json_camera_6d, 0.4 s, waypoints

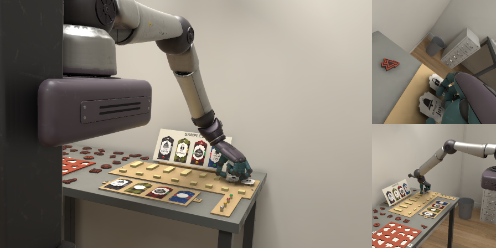R 156 189 1136, -6 99 15, 93 11 -36, 26, tips 16 18 107, 16 75 108, 6 44 74, -10 40 66, -22 39 59. Base. Camera 348, 6 -99 -15
{"arm": {"position": [0.156, 0.189, 1.136], "rotation": [0.367, -0.118, 0.923, 0.929, 0.107, -0.355], "gripper": 0.026, "thumb": [0.016, 0.018, 0.107], "index": [0.016, 0.075, 0.108], "middle": [0.006, 0.044, 0.074], "ring": [-0.010, 0.040, 0.066], "little": [-0.022, 0.039, 0.059]}, "base": [0.000, 0.000, 0.000]}

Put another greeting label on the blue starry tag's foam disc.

{"arm": {"position": [0.156, 0.194, 1.137], "rotation": [0.367, -0.119, 0.922, 0.928, 0.105, -0.356], "gripper": 0.026, "thumb": [0.016, 0.018, 0.107], "index": [0.017, 0.075, 0.108], "middle": [0.006, 0.044, 0.075], "ring": [-0.010, 0.041, 0.066], "little": [-0.021, 0.039, 0.060]}, "base": [0.000, 0.000, 0.000]}
